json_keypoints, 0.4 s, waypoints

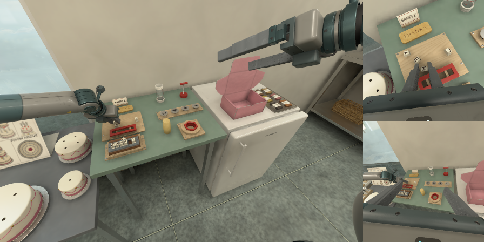R 496 -239 432, 73 47 -50, 32 -88 -35, 128. L 758 226 57, 52 -6 -85, -11 -99 0, 26. Base. Camera 138 -16 575, 73 -13 -67, -18 -98 0
{"right": {"points": [408.7, -295.0, 491.9, 472.6, -173.9, 458.4, 520.0, -303.9, 405.8]}, "left": {"points": [696.5, 233.7, 159.4, 755.8, 203.4, 57.0, 761.1, 249.4, 56.9]}, "base": [0.0, 0.0, 0.000]}

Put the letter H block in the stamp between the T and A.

{"right": {"points": [408.5, -294.9, 492.0, 472.4, -173.8, 458.4, 519.8, -303.8, 405.9]}, "left": {"points": [697.9, 230.5, 136.9, 758.8, 203.9, 34.4, 761.7, 250.1, 34.6]}, "base": [0.0, -0.1, 0.000]}
